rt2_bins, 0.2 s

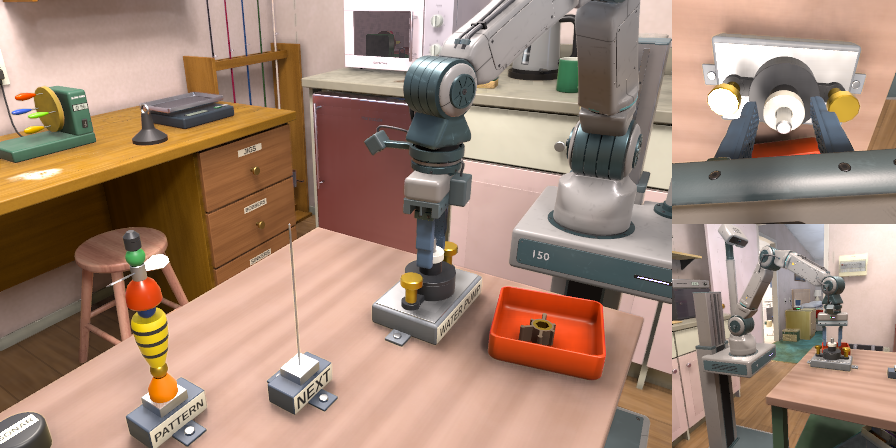R 566 -141 1053, 1 0 -100, -99 -10 -1, 46. Base. Camera 1187 113 1395, -76 -50 -41, -54 84 -3

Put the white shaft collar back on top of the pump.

0 128 128 133 128 128 128 148 128 128 128
